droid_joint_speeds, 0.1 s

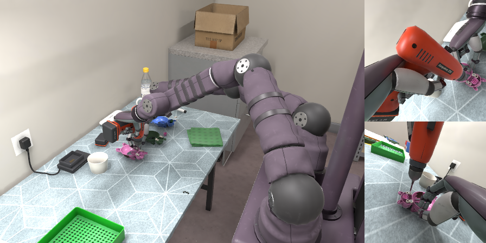R joints 36 78 55 49 -16 59 -73, 732 -205 712, -4 40 -91, 48 81 34, 0, tips 15 36 139, 23 49 140, 6 50 140, -9 36 58, -23 36 52. L joints -64 72 -49 86 24 4 1, 708 -79 835, 25 12 -96, -93 31 -21, 0, tips 56 -42 128, 17 -22 85, 5 -25 73, -8 -22 68, -19 -20 78. Torso joints 450. Camera 85 770 1505, 35 -79 -50, -91 -42 2

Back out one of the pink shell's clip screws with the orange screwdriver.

[0.00, 0.00, 0.00, 0.00, 0.00, 0.00, 0.00, 1.00, 0.000, 0.000, 0.000, 0.000, 0.000, 0.000, 0.000, 0.000, 0.000, 0.000, 0.000, 0.000, 0.000, 0.000, 0.000, 0.03, 0.00, 0.01, -0.02, -0.01, -0.01, -0.01, 1.00, 0.000, 0.000, 0.000, 0.000, 0.000, 0.000, 0.000, 0.000, 0.000, 0.000, 0.000, 0.000, 0.000, 0.000, 0.000, 0.000]
